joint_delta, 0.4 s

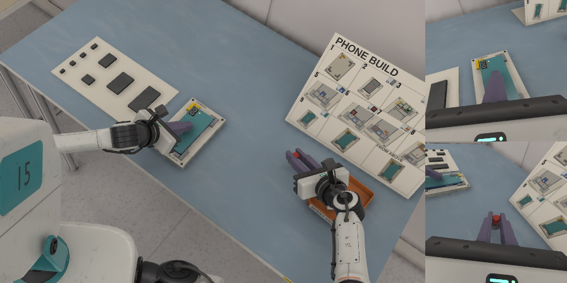R joints 49 114 -68 102 -21 32 -70, 451 -531 74, 79 29 -54, 35 -94 1, 18. L joints 74 -4 -76 85 -141 64 44, 536 -230 44, 55 -54 -63, -70 -71 0, 0. Torso joints 261. Base. Camera -98 -254 1061, 50 -4 -86, 4 -100 8

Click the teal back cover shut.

R537507435470530522445482 L483501486492490489500501 B500500500
